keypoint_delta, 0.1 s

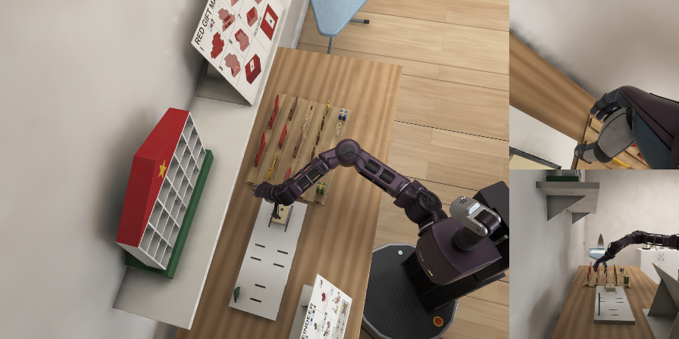R -94 1646 641, 2 99 12, -88 -4 48, 49, tips 13 9 104, 18 70 105, 3 70 105, -10 71 103, -23 72 92. Base. Camera 1794, -7 90 42, 100 8 0

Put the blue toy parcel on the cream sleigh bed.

R500500500503501499495500503t500500500i500500500m500500500r500500500 B498499492
